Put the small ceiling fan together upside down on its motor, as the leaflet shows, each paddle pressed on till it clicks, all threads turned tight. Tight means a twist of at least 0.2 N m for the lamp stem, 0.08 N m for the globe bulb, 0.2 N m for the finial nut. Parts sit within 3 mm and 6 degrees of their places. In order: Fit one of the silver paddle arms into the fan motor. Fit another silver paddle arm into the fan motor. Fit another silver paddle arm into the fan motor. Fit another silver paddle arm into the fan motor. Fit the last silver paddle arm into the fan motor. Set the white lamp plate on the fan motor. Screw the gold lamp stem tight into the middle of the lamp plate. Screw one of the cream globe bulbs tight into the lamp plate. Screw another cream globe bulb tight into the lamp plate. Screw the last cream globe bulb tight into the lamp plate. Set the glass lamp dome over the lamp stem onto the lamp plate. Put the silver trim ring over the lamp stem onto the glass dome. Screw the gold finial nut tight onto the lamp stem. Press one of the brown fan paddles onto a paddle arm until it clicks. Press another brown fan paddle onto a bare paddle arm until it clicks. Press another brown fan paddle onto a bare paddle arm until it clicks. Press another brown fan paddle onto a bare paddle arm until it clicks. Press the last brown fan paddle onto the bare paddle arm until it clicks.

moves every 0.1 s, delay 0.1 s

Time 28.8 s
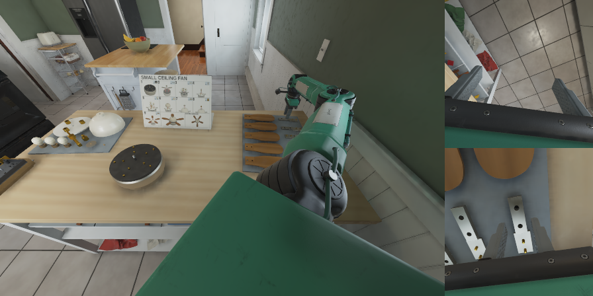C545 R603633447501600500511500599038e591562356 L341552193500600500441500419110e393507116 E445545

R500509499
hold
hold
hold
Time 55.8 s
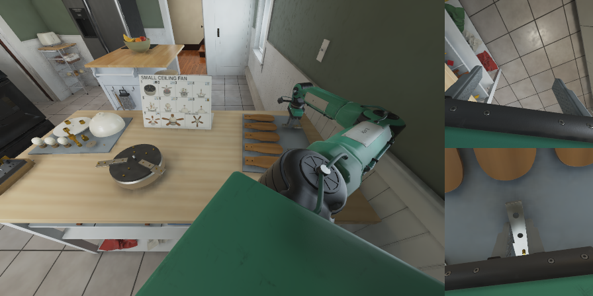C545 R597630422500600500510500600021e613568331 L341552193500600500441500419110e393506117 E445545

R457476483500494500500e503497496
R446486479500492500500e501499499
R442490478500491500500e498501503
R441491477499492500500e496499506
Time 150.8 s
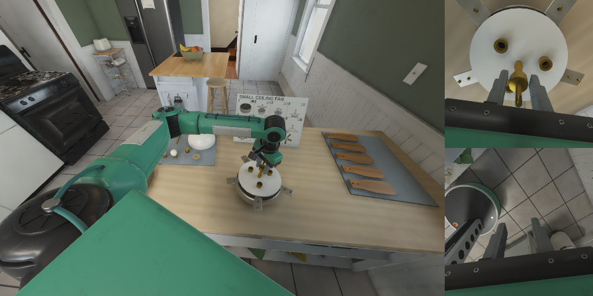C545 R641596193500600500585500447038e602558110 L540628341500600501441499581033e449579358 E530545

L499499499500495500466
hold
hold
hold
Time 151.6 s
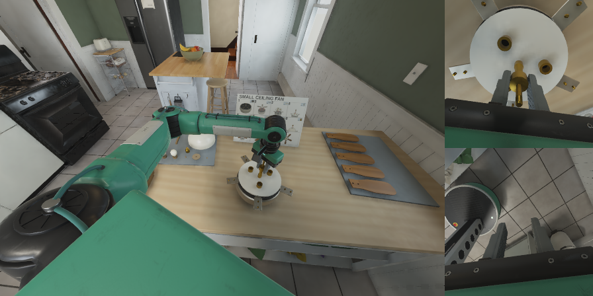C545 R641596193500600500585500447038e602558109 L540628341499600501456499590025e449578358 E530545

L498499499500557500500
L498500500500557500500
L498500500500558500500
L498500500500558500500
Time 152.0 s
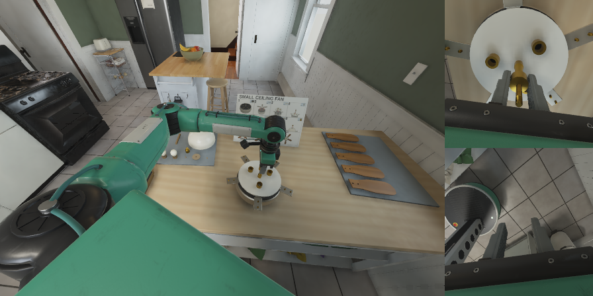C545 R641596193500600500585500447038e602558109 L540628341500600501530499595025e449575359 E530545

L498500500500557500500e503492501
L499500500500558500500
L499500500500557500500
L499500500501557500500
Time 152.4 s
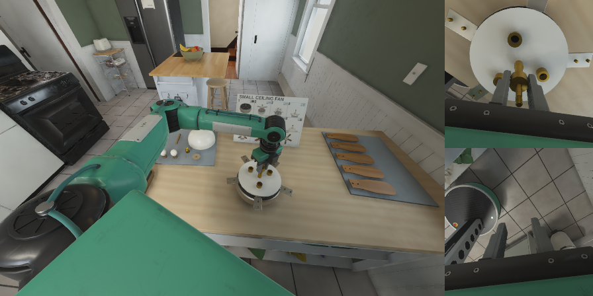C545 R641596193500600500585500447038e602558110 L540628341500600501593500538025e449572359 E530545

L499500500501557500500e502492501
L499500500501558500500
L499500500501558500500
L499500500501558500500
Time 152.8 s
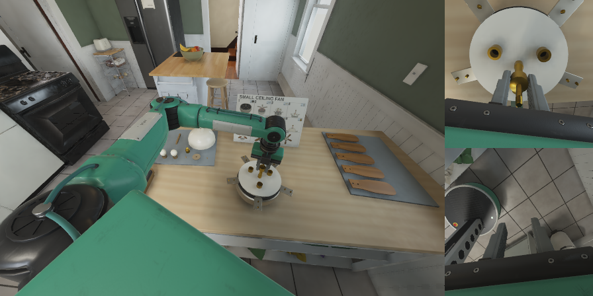C545 R641596193500600500585500447038e602558110 L540628341500600501589501455025e449570360 E530545

L499500499500559500500
L499500499500559500500e501493501
L499500499500547500500
L498499499500522500500
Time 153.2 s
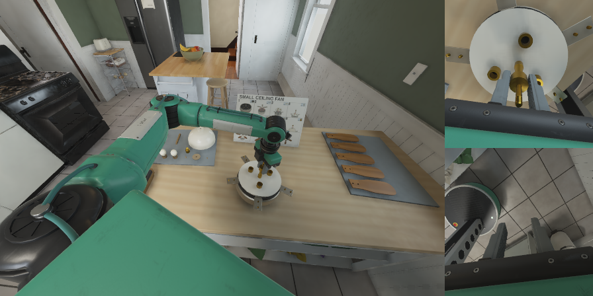C545 R641596193500600500585500447038e602558109 L541628341500600501515501401026e450567360 E530545

hold
hold
hold
hold
L499499499500502500510
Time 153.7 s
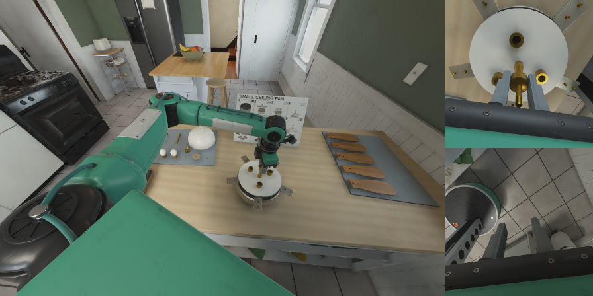C545 R641596193500600500585500447038e602558109 L540628341499600501504501400025e450566360 E530545

L499499499500501500508
hold
hold
L498500500500497500500
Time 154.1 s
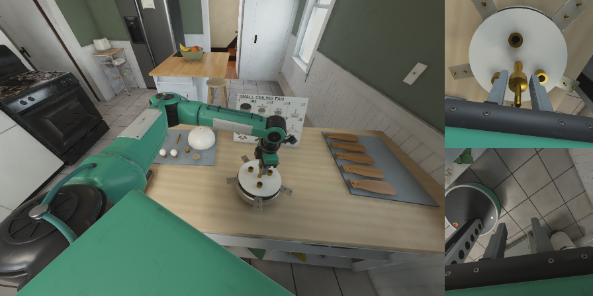C545 R641596193500600500585500447038e602558110 L540628341499600501503501400033e450566360 E530545

L498500500500479500500
L499499500500460499500
L499499500500452499500
L498499499500454500500e500501500
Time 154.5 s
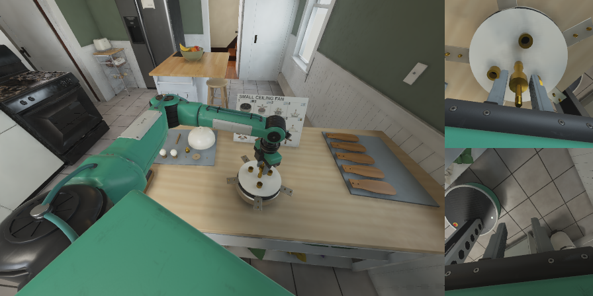C545 R641596193500600500585500447038e602558110 L540628341500600501551501414033e449568360 E530545

L498499500500471500500
L499499500500491500466
hold
L499499499500500500500
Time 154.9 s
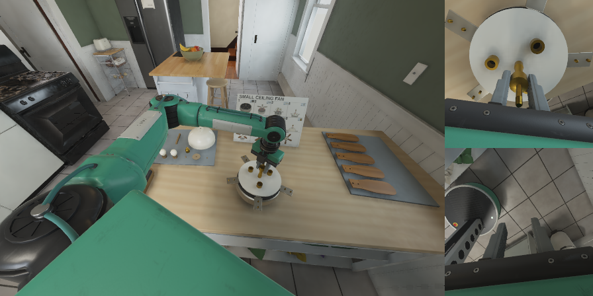C545 R641596193500600500585500447038e602558110 L540628341500600501571501430026e449568360 E530545

hold
L499499499500503500500
L499499499500521500500
L499499499500543500500
L499499499500552500500
L499499499500550500500
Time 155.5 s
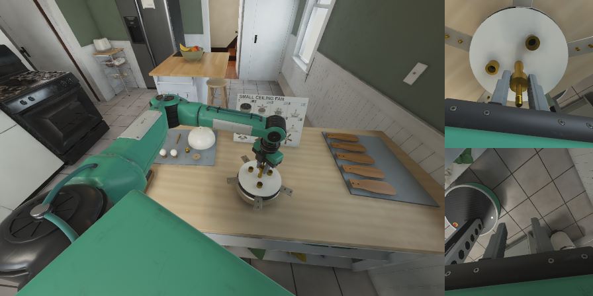C545 R641596193500600500585500447038e602558109 L540628341499600501547501412027e450568360 E530545

L499500499500532500500
L499500499500512499500
hold
hold
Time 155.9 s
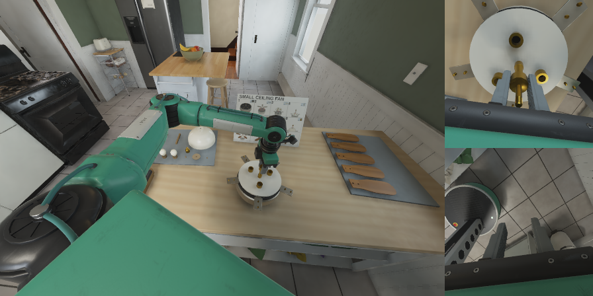C545 R641596193500600500585500447038e602558109 L541628341500600501502501400025e450567360 E530545

L498500499500501500516
hold
hold
L499499500
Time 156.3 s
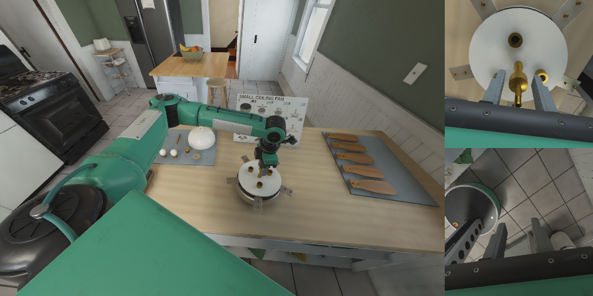C545 R641596193500600500585500447038e602558109 L540628341500600501502501400041e449567360 E530545

L499497500
L499487500e500490501
L498475500500500500507
L498460500
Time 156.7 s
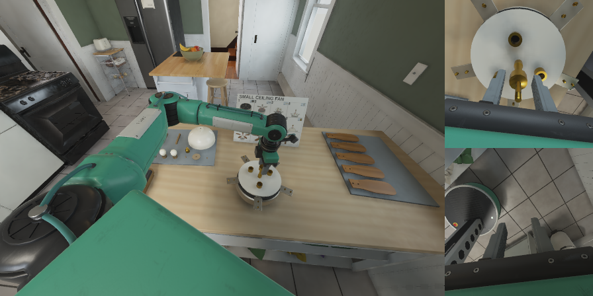C545 R641596193500600500585500447038e602558109 L540625341500600501501501400042e450566360 E530545

L496451501500499500500
L483458506500490500500
L468471513500480500500
L455492519500473500500e456496498
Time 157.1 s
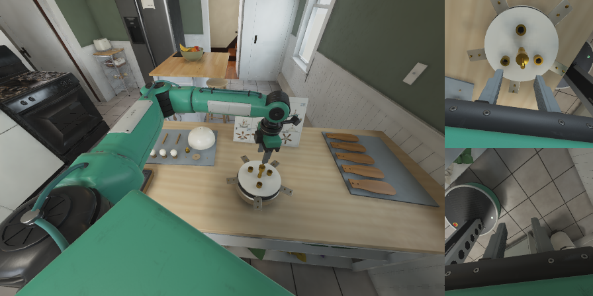C545 R640596193500600500585500447038e601558110 L536607343500600501512501401048e446557361 E530545

L448510522500468500500e448502495
L446519523500465500500e446507491
L446520523500465500500e448508488
Re502498500 L446519523500465500500
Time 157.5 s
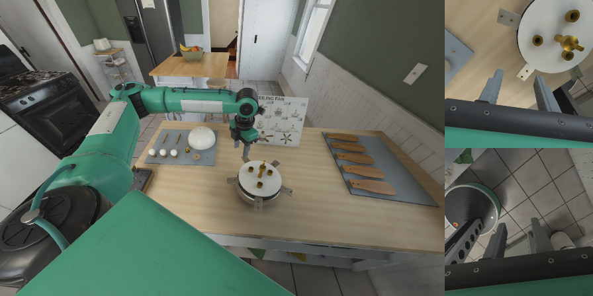C545 R641596193500600500585500447038e602557109 L515611353500600501557501418048e425557358 E530545

L446519523500465500500
L446519522500466500500
L446520522499466500500
L447519523500466500500
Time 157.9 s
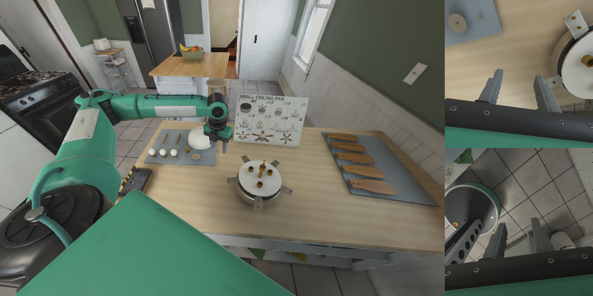C545 R641596193500600500585500447038e602557109 L491619364500600501591500458048e402560351 E530545

L447519523500465500500
L447519522500466501500
L447519522500466501500
L448519523500466500500e474497478
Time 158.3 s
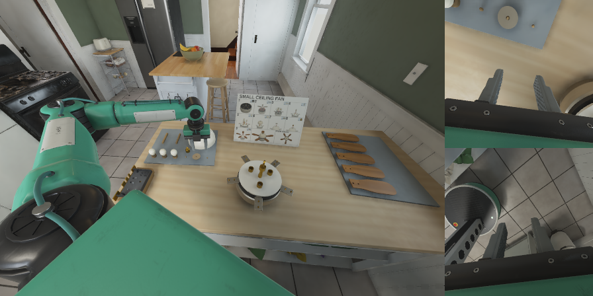C545 R641595193500600500585500447038e602557110 L469628374500600500600500510048e385562340 E530545

L447519523500465500500
L447519523501465500500
L447519522501466500500
L451517520500469500500
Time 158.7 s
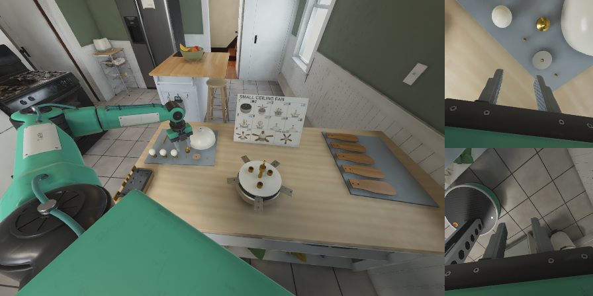C545 R641596193500600500585500447038e602557110 L446638385500600500580500559048e374562331 E530545

L456516518500472500500
L466512514500478500500
L475508510500484501500
L487504505501491501500
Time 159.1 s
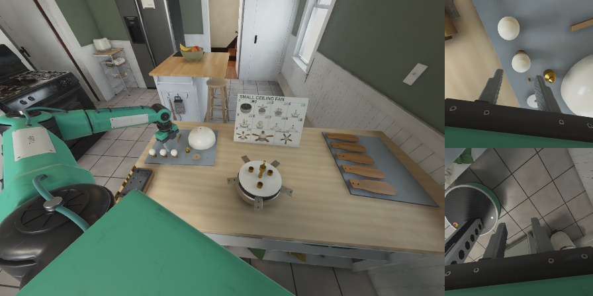C545 R641596193500600500585500447038e603557109 L428644393500600500552500586048e370562326 E530545

hold
hold
hold
hold
hold
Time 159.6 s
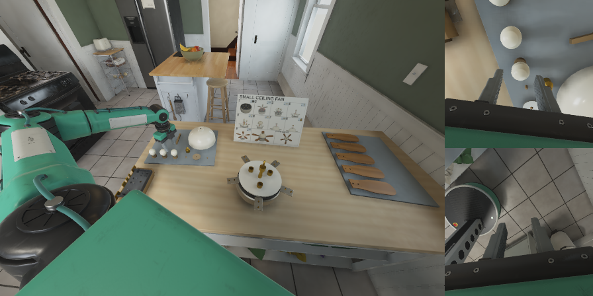C545 R641596193500600500585500447038e602557110 L426645394500600501547500588048e369562325 E530545

hold
L501498499
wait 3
L503509500499498500500
L506518500499496500500
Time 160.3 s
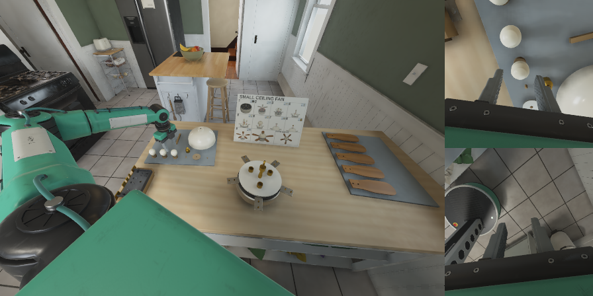C545 R641596193500600500585500447038e602557110 L427645394500600501548500588048e369562325 E530545

L505521500
L502519499500499500500
L500516499
L499514498
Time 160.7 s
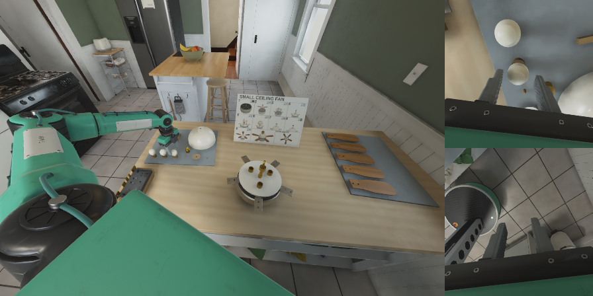C545 R641596193500600500585500447038e602557109 L429653394500600500544501590048e372564328 E530545

L499508499
L500502499
hold
L500499499500500500481
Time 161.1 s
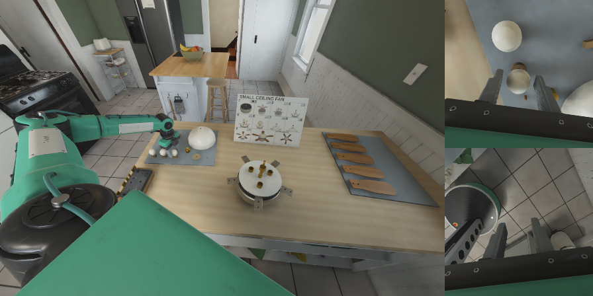C545 R641596193500600500585500447038e602557109 L429657394500600500544501590048e373565329 E530545

hold
hold
hold
hold
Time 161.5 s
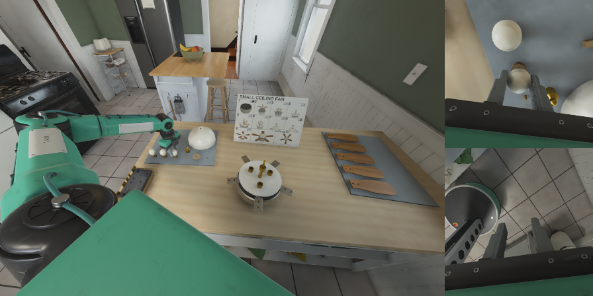C545 R641596193500600500585500447038e602557110 L429657394500600499544501590033e373565329 E530545

hold
L500487499
L502475498500498500500
L512466494500489500500e496490497
L525464488500479500500
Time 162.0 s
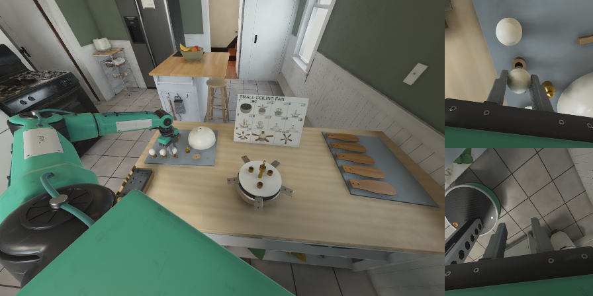C545 R641596193500600500585500447038e602557109 L430651393500600500541501591033e372564328 E530545

L540471483500469500500
L550480479500461500500
L553485478499457500500
L553485478499457499500
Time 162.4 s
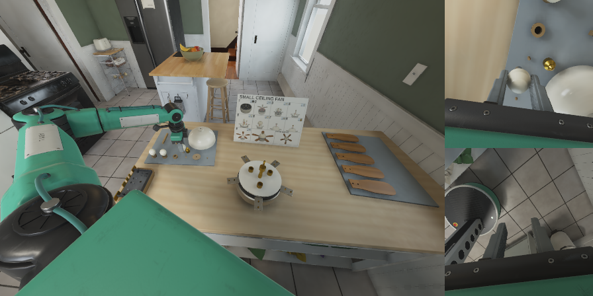C545 R641596193500600500585500447038e602557110 L451638384500600500483500599033e376563333 E530545

L553485477499456499500e523501521
Re501504501 L553484476500456500500e527501523
L552484477500457500500e531501524
L554484477499456499500
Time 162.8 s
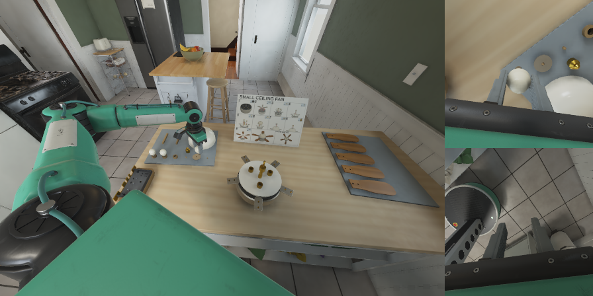C545 R641596193500600500585500447038e602558110 L474632374500600501427499568033e388564342 E530545

L553484477499456499500
L552485477499456500500
L553485477500456500500
L553485478500456500500e548500521
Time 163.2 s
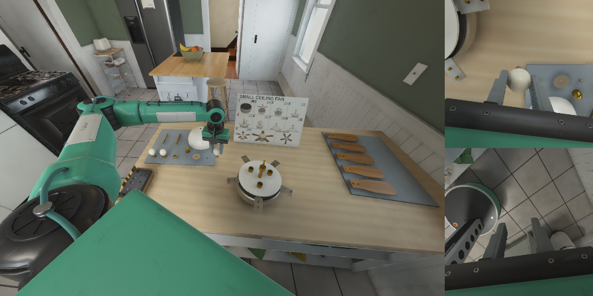C545 R641596193500600500585500447038e602558110 L495626365500600500401500516033e400565350 E530545

L553486478500456499500e548499518
L552488477499457499500e549501515
L548493479499460499500e548502512
L542498482500464500500
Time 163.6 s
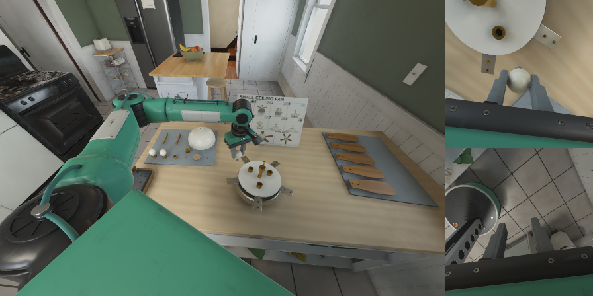C545 R641597193500600500585500447038e602558109 L518621355500600500412500453033e422566358 E530545

L533502485500471500500
L523503489500480499500
L511502494500489499500
L502500498
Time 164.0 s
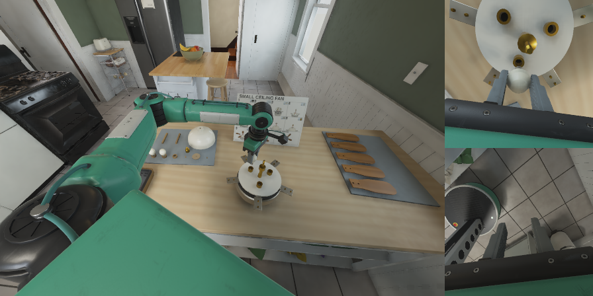C545 R641595193500600500585500447038e602558110 L531621350500600500436500423033e438567360 E530545

hold
hold
hold
hold
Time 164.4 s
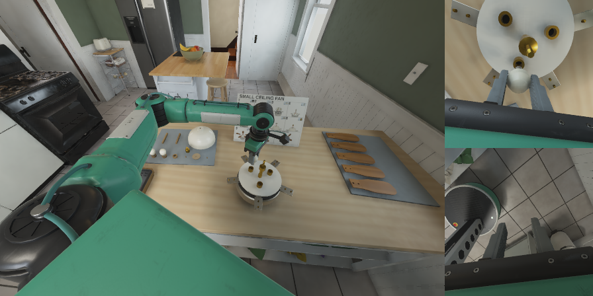C545 R641595193500600500585500447038e602558110 L532621350501600500437501422033e439567360 E530545

hold
L497500500
hold
hold
hold
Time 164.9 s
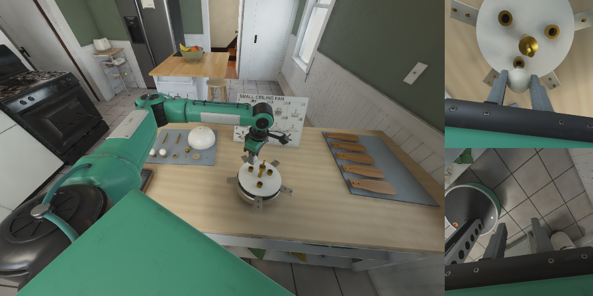C545 R641595193500600500585500447038e602558110 L531621350500600500437501422033e438567360 E530545

L499506499500499501500
L499514500
L498516500500499501500
L498513500
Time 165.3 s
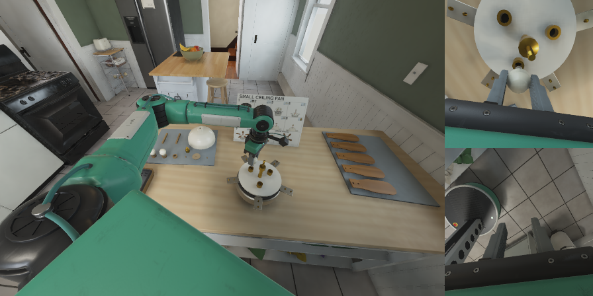C545 R641595193500600500585500447038e602558110 L532625350499600500438500422033e439568360 E530545

L498511499
L499509499
hold
hold
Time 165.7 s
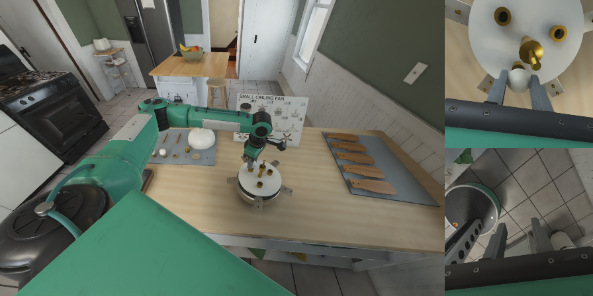C545 R641595193500600500585500447038e602558110 L531630350499600500438499421034e439571359 E530545

hold
hold
L499500499500524500500e502497500
L499500499500548500500
L498500499500555500500e501493501
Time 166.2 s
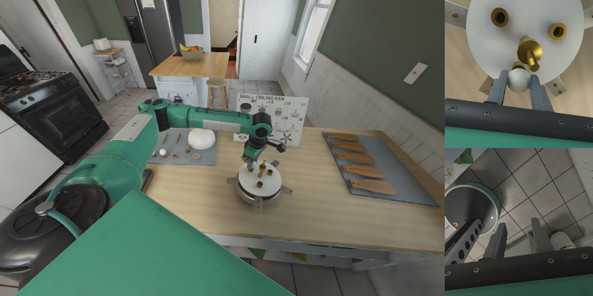C545 R641596193500600500585500447038e602558109 L531631350499600500427499432033e440571359 E530545

L498500499500555500500
L498500499500556500500
L498499499500557500500e500494501
L498499499500556500500
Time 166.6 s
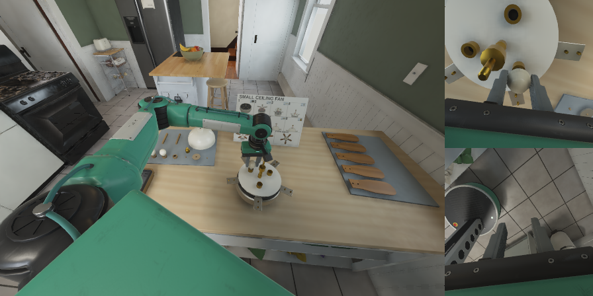C545 R641596193500600500585500447038e602558109 L531631350499600501400498509033e439569360 E530545

L498499499500556500500
L498499499500556500500e501496500
L498499499500556500500
L497499499500555500500
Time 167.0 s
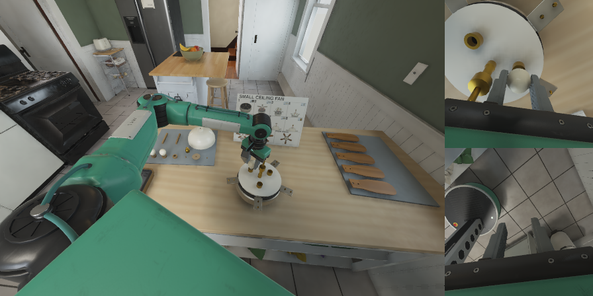C545 R641596193500600500585500447038e601558109 L531632350499600502450498587033e439567360 E530545

L497499500500555500500e499494501
L498499500500556500500
L498499500500557500500
L498499500500556500500e502496500
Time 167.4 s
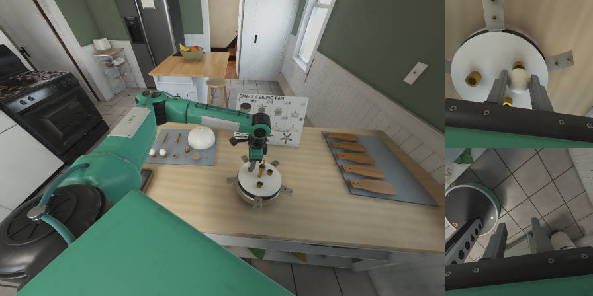C545 R641595193500600500585500447038e602558110 L531630350500600502532499595033e439564360 E530545

L498499500500556500500
L498499500500556500500
L498499500501556500500e502497500
L498499500500556500500
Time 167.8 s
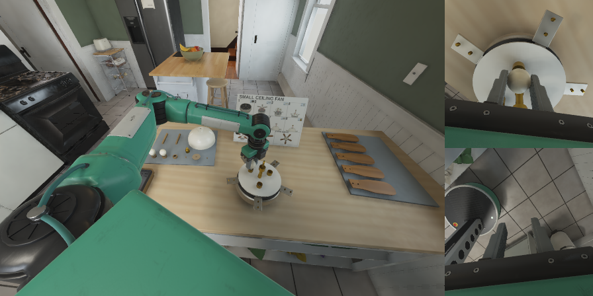C545 R641596193500600500585500447038e602558109 L531631350500600501588499548033e439564360 E530545

L499499500500555500500e501494501
Re502503501 L499499500500556500500
L499499500500557500500
L499499500500556499500
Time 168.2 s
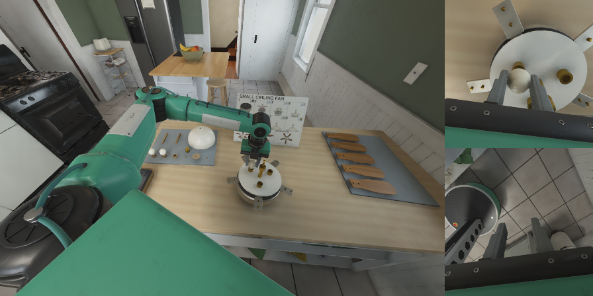C545 R641596193500600500585500447038e602557110 L531631350500600500590500456033e440561360 E530545

L499499500501556499500
L499499499500556499500e503498500
L499499499500552499500
L499499499500532500500
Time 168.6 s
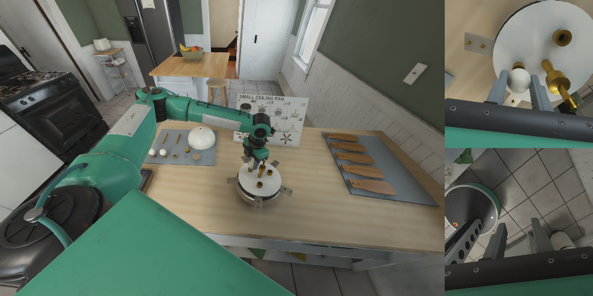C545 R641596193500600500585500447038e602557109 L531632350499600500526500403033e440561360 E530545

L499499499500511500500
hold
hold
hold
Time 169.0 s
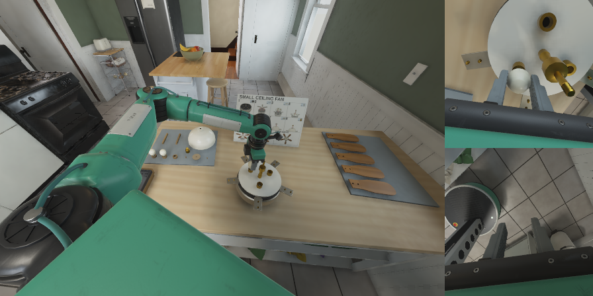C545 R641596193500600500585500447038e602557109 L531632350499600500507500400033e441561360 E530545

hold
L499499499500500499510
L499499499500500499507
hold
L499499500
L499499500500487500500
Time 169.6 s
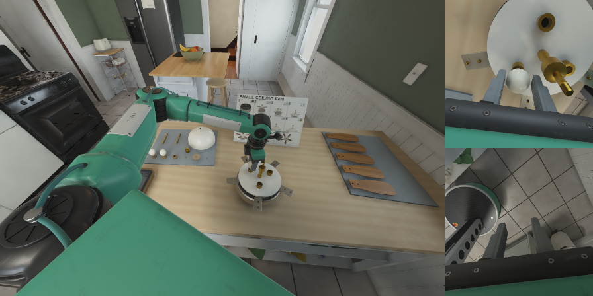C545 R641596193500600500585500447038e602557109 L531632350500600500507500400040e440561360 E530545

L498499500500463500500e501500500
L498500500500447500500
L498499500500443500500
L499499500500441500500e500501500
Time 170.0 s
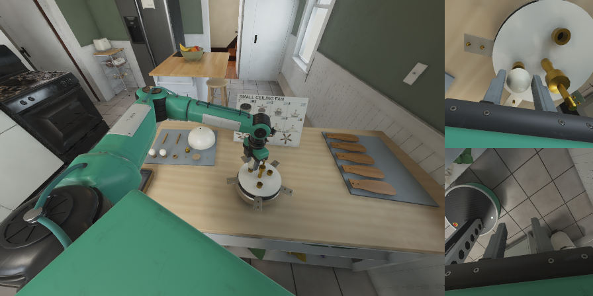C545 R641596193500600500585500447038e602557109 L531631350500600500552500415040e440561360 E530545

L499500500500441500500
L498499499500442500500
L498499499500442501500e501503500
L498499500500441501500
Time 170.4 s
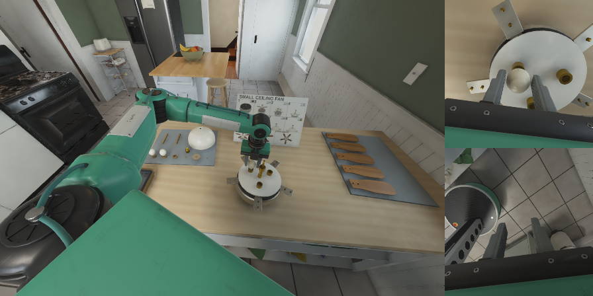C545 R641596193500600500585500447038e602557109 L531631350500600501600500498040e440563360 E530545

L499499500500441500500
L499500500500441500500e500503500
L498500500500442500500
L498499499500441500500
